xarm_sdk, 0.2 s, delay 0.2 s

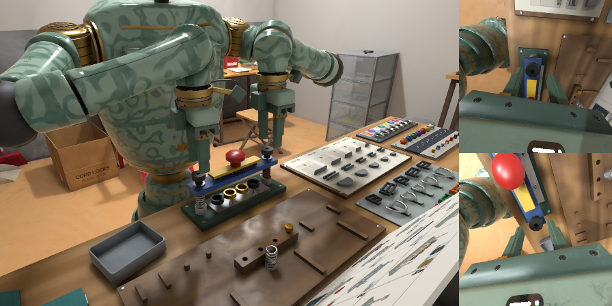R 407 -112 938, -1 0 -100, 98 -20 -1, 46. L 417 82 939, 0 1 -100, 98 -18 0, 46. Base. Camera 857 -382 1199, -71 55 -43, 62 78 -2
right.set_servo_cartesian([406.7, -112.0, 937.8, -179.7, 0.2, 78.4])
right.set_gripper_position(357)
left.set_servo_cartesian([417.4, 82.3, 938.9, 179.8, -0.4, 79.5])
left.set_gripper_position(357)
base.move(0.0, 0.0, 0.0)

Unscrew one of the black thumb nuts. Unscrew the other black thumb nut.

right.set_servo_cartesian([406.4, -114.7, 936.8, -179.6, 0.2, 78.4])
left.set_servo_cartesian([413.1, 81.5, 938.2, 179.8, -0.4, 79.6])
base.move(0.0, 0.1, 0.0)
